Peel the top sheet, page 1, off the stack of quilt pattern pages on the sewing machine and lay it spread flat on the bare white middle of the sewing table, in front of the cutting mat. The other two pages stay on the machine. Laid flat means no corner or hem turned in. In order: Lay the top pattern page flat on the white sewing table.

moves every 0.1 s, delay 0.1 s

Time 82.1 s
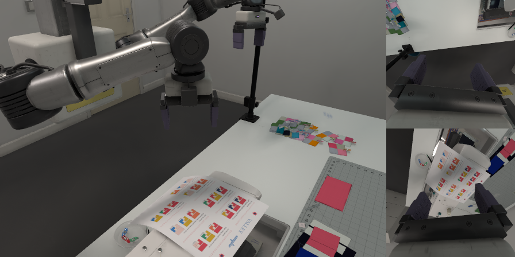C530 R501576393503600503600497504094e422553378 L549557497501600491422495437094e511532571

hold
B504500500
B515500500
B530500500
B543500500
B552500500
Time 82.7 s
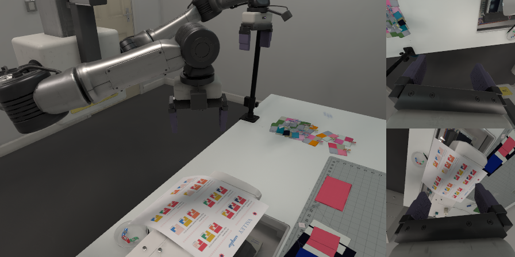C530 R510576386503600503600497504094e431553371 L559557491501600491422495437094e521532564

B557500499
B557500499
B553499500
B545499500
B533501500
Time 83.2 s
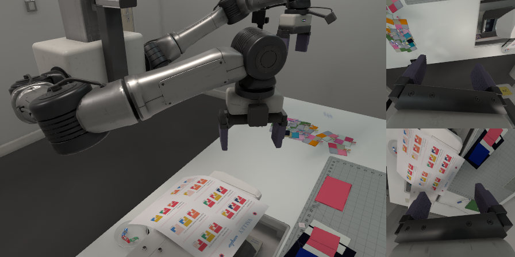C530 R535575368503600503600497504094e456553354 L583557473501600491422495437094e545532547

B519501500
hold
hold
hold
hold
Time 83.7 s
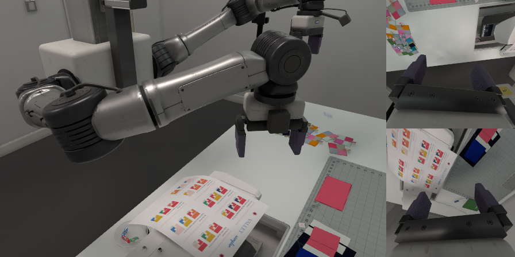C530 R538576366503600503600497504094e459553352 L587557471501600491422495437094e549532545

hold
hold
hold
hold
R499502499503503498460 L501505495497500503500
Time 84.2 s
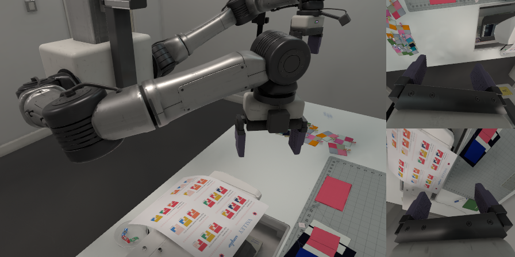C530 R538576366503600503600497504094e460553351 L587557471501600491422495437094e549532545

R497505497507507497460 L502512490493499507500
R495508496511510496460 L502519485490499510500
R494511495513511495460 L501524480489499512500
R492514493513511494460 L499530473488498513500
R490516492513512494460 L497534467488498513500
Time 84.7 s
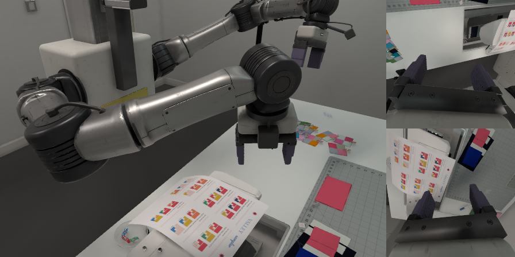C530 R536581364514597521598489485066e452560344 L588568461483595473427469439094e554540542

R489517492513512494460 L495535465488499513500
R490518493513512494460 L492533464488499513500
R492519494513512495460 L490531463488498513500e509521485
R493520495513512495461 L488530462487498512500e508521486
R494520496513512494500 L486529462487498512500
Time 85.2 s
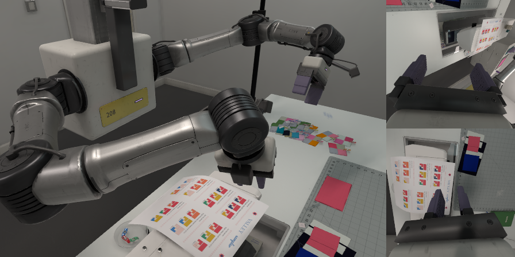C530 R531591360531587539590486459021e438573336 L583586441462579452440439448094e560553534

R496521497513512494500 L484528461488499513500
R498522499513512494500 L483526461488499513500
R500522500513512494500 L482524461488498512500
R503522502513512494500 L480523462488498512500
R505521504513512494500 L479523461487499513500
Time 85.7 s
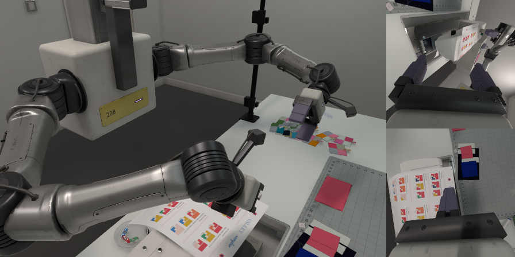C530 R530603360550571549576490436000e427586333 L574601419447555435459417463094e563569523

R506518504513512494500 L479521461487498513500
R506513504513511494500 L478520461488498513500e499534474
R505509503511510495500 L477518461488499513500e496532474
R504506502508508497500 L476516461487498513500e494536473
R502504501504504498500 L478512466488498512500e492537476
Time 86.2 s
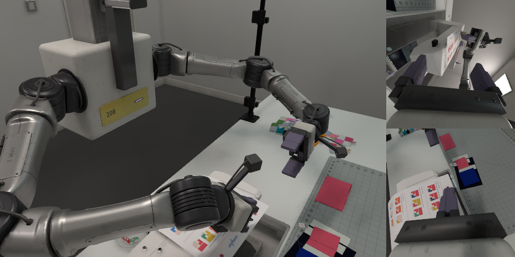C530 R533610362566555551562499421000e422595333 L561611398439523424483403484094e562588509

R501501501502501499500 L482507472488498512500e491534478
L487503479490498511500e491529484
L491501485492499508500e492522488
L495500493495499504500
L499500498
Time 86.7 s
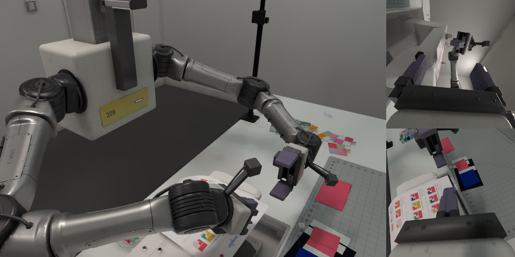C530 R533610362567553552561500421000e421596333 L555613387439500421500400500094e558602501

hold
hold
R503501504 L495500495
R507502509 L491499490
R511504514 L487499485
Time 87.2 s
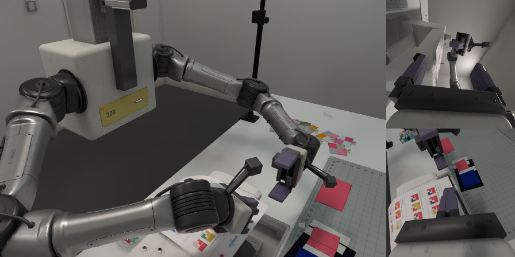C530 R535610364567553552561500421000e423596333 L553613385439500421500400500094e557602499

R513506517 L485499482
R514507518e515499504 L482499479
R514507517 L483499480
R512508515 L486500483
R510508512 L491500488
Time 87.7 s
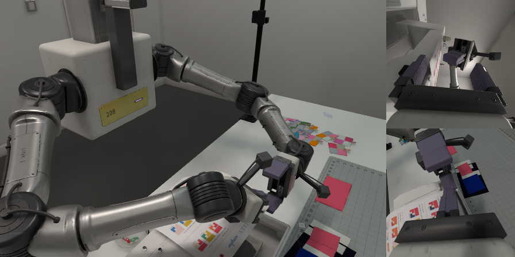C530 R542614373567553552561500421000e431597336 L544613375439500421500400500094e555603490

R506507508 L495496493
R504507504 L497493496
R502508502 L499495499
R500508501
R500505502 L500500500
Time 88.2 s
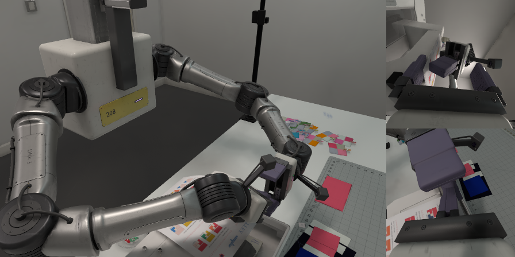C530 R544618376567553552561500421000e433599337 L543611373439500421499400500094e554602489

R502502503
R505502506
R507502509
R508502512
R509502513
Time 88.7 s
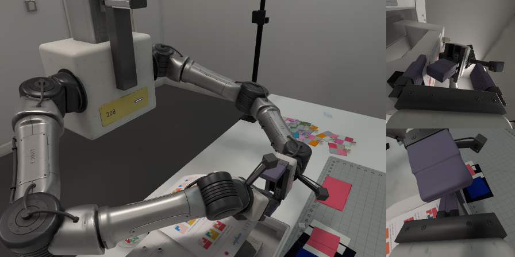C530 R547618379567553552561500421000e436599338 L543611373439501421499400500094e554601489

R509502512
R508502510
R505502508
R503502505
R501500502500500500500
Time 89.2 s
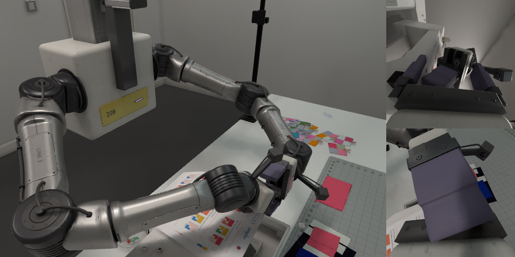C530 R550618383567553552561500421000e440599340 L543611373439501421499400500094e554601489

R500497501
R498495498 L500503500
R497493496 L502507503
R497493498 L508507511
R498493500500501500500 L515504519500500500460
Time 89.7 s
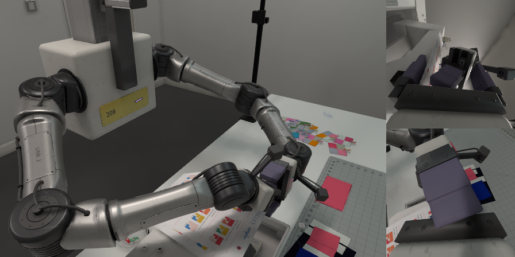C530 R549616382567553551561500421000e439597339 L544613375439500421500400500094e555603491

R493491493500504502500 L516503521501500500460
R485490484501508504500 L514502518503498499460
R480491478501512505500 L512503515504497498500
R479493478502514506500 L512506514504497497460
R479494479502515507500 L512510514504497497460
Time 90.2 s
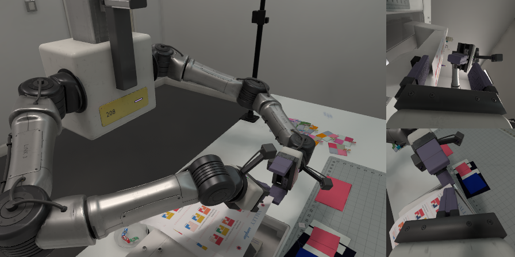C530 R541611374571557540546505411000e429591334 L552615384442506418497400495075e558601500

R478496479501515507500 L510512512504496497460
R478497479501515507500 L505514507504496497463
R477499479502515507500e478487494 L502514502504497497500
R477499480502515507500 L500511499504497497500
R476499480501515507500 L499507498503498498500
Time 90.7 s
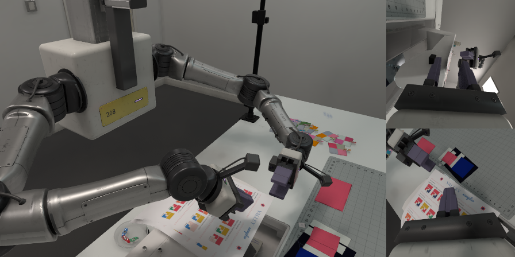C530 R529609362572566521517513402000e417584330 L555622388449515416492401487030e559599505

R476501480501515507500 L500503498502499499500
R477502480502515507500 L500501499
R477504480502515507500
R477505480502515507500
R480506482502515507500
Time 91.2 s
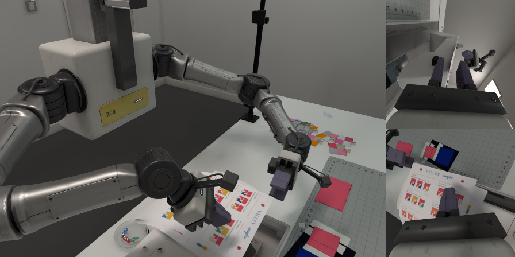C530 R515611351566575503486516402000e406582329 L555622387450517415491402485029e559599504

R485506484501514507500
R489506489501512506500
R493505493501509504500
R497503496500505502500
R499501498500502501500
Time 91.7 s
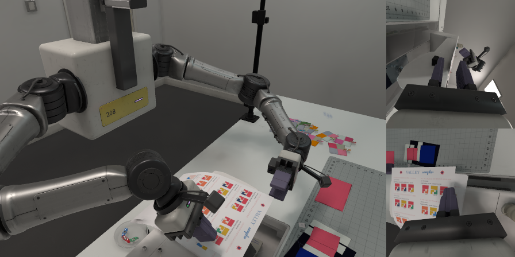C530 R510614345559580492466516407000e404582329 L555622387450517415491402485029e559599504

hold
hold
R499505499 L495500494500500500490
R498511497 L490501488
R498512497 L487501485
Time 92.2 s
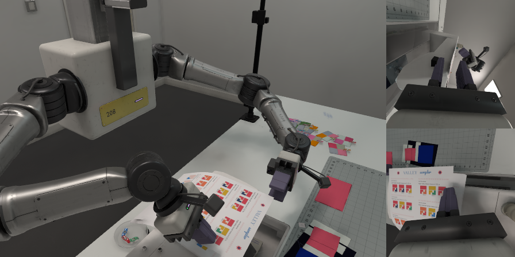C530 R510616345559581492466516407000e403582329 L553623385450517415491402485023e559599502

R499510499e499500500 L487501484
R500509501 L489500487e498498489
R500507500 L492500491e499497492
R500506500 L496500495
L498501499
